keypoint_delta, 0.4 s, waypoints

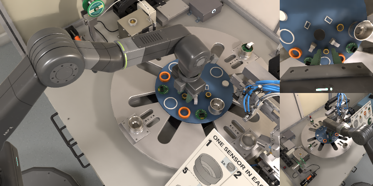R 130 847 492, 0 100 0, 58 0 -81, 33. Base. Camera 877, -2 86 51, 100 3 0

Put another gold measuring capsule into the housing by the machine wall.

R500500500519500474481500527 B500500500
